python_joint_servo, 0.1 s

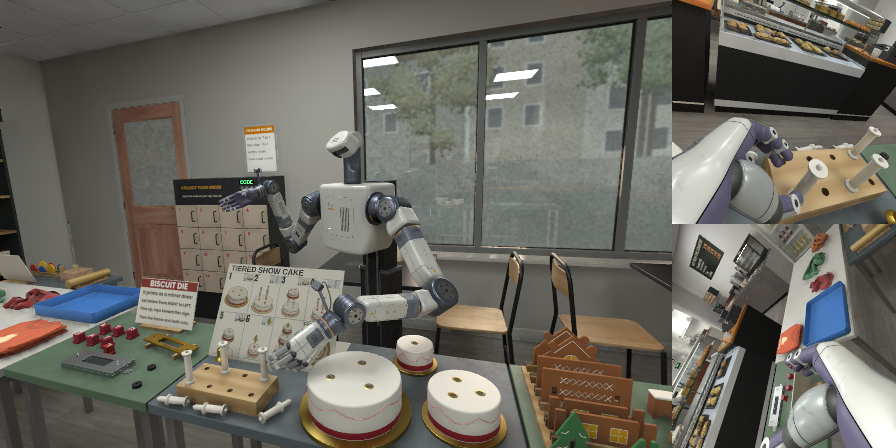R joints -16 44 81 136 82 -83 100, 348 -468 462, 81 58 -12, 53 -80 -28, 96, tips 15 -12 123, 21 106 124, 4 106 125, -13 107 122, -28 104 102. L joints 12 41 -13 98 48 -36 62, 623 274 113, 39 -72 -57, -88 -48 0, 35, tips 15 -21 124, 23 -72 125, 6 -72 125, -10 -41 66, -22 -39 60. Torso joints 707. Base. Camera 1054 999 588, -66 -73 -16, -74 68 -4
right.servo_j([-0.278, 0.766, 1.418, 2.374, 1.437, -1.452, 1.744])
right.gripper.move(0.096)
right.move_thumb(0.015, -0.012, 0.123)
right.move_index(0.021, 0.106, 0.124)
right.move_middle(0.004, 0.106, 0.125)
right.move_ring(-0.013, 0.107, 0.122)
right.move_little(-0.028, 0.104, 0.102)
left.servo_j([0.203, 0.718, -0.234, 1.719, 0.830, -0.635, 1.085])
left.gripper.move(0.035)
left.move_thumb(0.015, -0.021, 0.124)
left.move_index(0.023, -0.072, 0.125)
left.move_middle(0.006, -0.072, 0.125)
left.move_ring(-0.010, -0.041, 0.066)
left.move_little(-0.022, -0.039, 0.060)
torso.move(0.707)
base.move(0.000, 0.000, 0.000)

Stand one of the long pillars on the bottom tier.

right.servo_j([-0.278, 0.766, 1.417, 2.374, 1.437, -1.451, 1.743])
left.servo_j([0.212, 0.697, -0.244, 1.705, 0.810, -0.633, 1.085])
